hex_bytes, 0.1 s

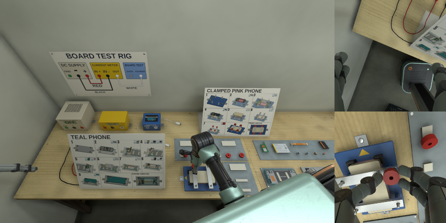R 137 774 310, 0 100 0, 15 0 99, 23, tips 0 -20 145, 12 20 146, -12 20 146. L -524 524 172, -6 98 17, 94 0 34, 126, tips 0 75 145, 12 -74 147, -12 -74 147. Base. Head -20 49. Camera 833, 0 76 65, 100 0 0

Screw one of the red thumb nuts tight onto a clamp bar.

7FE7FF8078017FE550D31800800800800800800800800800800800800800800800000800800800800800800800800800800800800800800
